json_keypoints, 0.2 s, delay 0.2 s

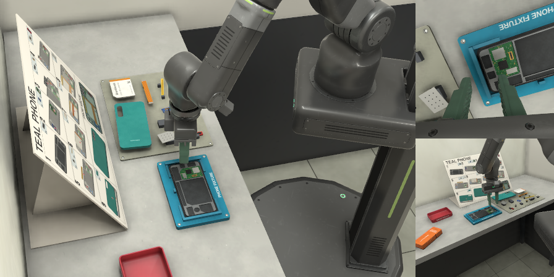R 413 269 49, 0 0 -100, -18 98 0, 33. Camera 285 1229 1060, 6 -71 -71, -99 -14 6
{"arm": {"points": [413.5, 268.9, 168.8, 417.7, 242.8, 48.8, 408.3, 294.8, 48.8]}}

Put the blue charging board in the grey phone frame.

{"arm": {"points": [431.6, 220.1, 169.3, 428.7, 193.7, 49.4, 434.9, 246.2, 49.3]}}
